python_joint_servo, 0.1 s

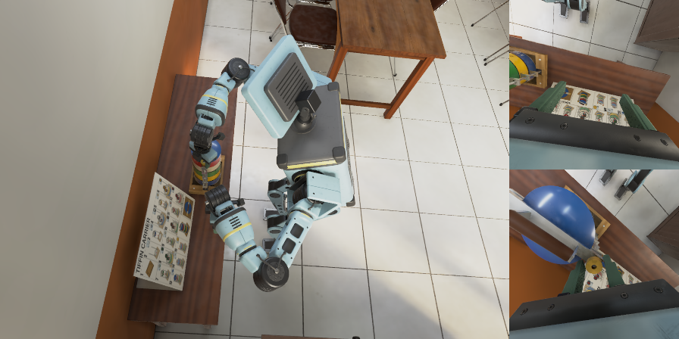R joints 135 -1 -102 79 113 -83 25, 470 73 279, 0 0 -100, -78 63 0, 34. L joints 129 69 -94 125 101 -95 57, 390 311 268, -1 -1 -100, 0 100 -1, 100. Torso joints 431. Base. Camera 354 791 1586, -7 -47 -88, -99 -4 10
right.servo_j([2.349, -0.017, -1.781, 1.375, 1.969, -1.442, 0.435])
right.gripper.move(0.034)
left.servo_j([2.257, 1.204, -1.635, 2.187, 1.767, -1.659, 0.990])
left.gripper.move(0.100)
torso.move(0.431)
base.move(0.000, 0.000, 0.000)

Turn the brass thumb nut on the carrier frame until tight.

right.servo_j([2.317, -0.011, -1.741, 1.374, 1.929, -1.474, -0.033])
left.servo_j([2.255, 1.204, -1.636, 2.187, 1.766, -1.658, 0.990])
